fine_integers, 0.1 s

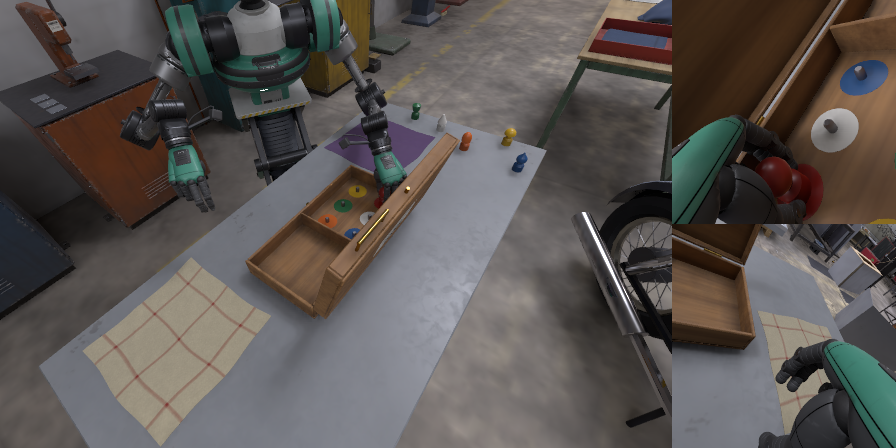R 503 -265 148, 9 1 -100, 100 0 9, 50, tips 15 14 124, 24 80 125, 6 80 125, -10 40 66, -22 39 60. L 569 210 27, 9 0 -100, -100 -3 -9, 25, tips 15 -22 124, 24 -62 125, 6 -62 125, -10 -43 56, -22 -42 51. Base. Camera 1156 -122 681, -63 19 -75, 34 94 -5
50277,-26534,14802,21784,21792,1060,5048,1506,1424,12417,2364,7987,12519,615,7957,12516,-985,4033,6595,-2150,3930,5999,56923,20964,2668,-22037,21461,-1044,2497,1505,-2213,12431,2426,-6247,12529,590,-6173,12533,-997,-4342,5570,-2187,-4203,5104,0,0,0

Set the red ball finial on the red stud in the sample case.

50267,-26533,14803,21784,21792,1060,5094,1523,1408,12407,2352,7985,12505,612,7994,12504,-987,4038,6601,-2129,3930,6009,56926,20957,2713,-22035,21457,-1051,2908,1483,-1979,12442,2438,-6518,12535,634,-6436,12551,-1036,-4301,5568,-2123,-4119,5164,5,7,0
